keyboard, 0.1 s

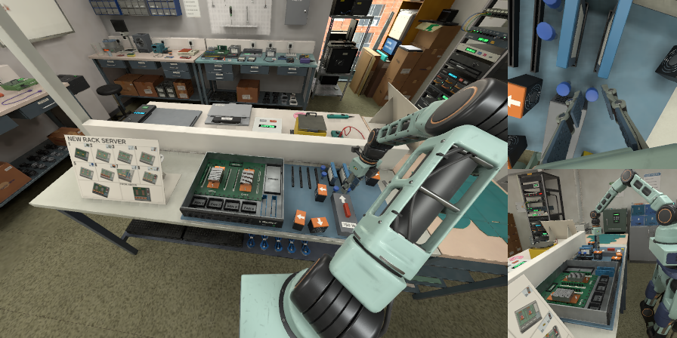R 446 638 476, 0 100 0, 92 0 38, 38. Base. Head -1 47. Camera 696, 0 73 68, 100 0 0

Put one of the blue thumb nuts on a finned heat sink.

> x26
